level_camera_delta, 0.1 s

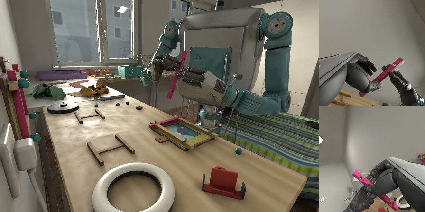R 65 34 587, 80 0 -60, -52 -50 -69, 10, tips 15 34 124, 23 60 125, 6 59 125. L 83 69 550, -82 -2 58, 50 49 72, 28, tips 15 -26 124, 24 -68 125, 6 -68 125. Base. Camera 275, 1 30 95, 100 -4 0

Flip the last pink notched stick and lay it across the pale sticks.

R500500500500500500490t499507498i500495498m500496498 L489500509501499500487t500491500i500508500m500508500 B500500500
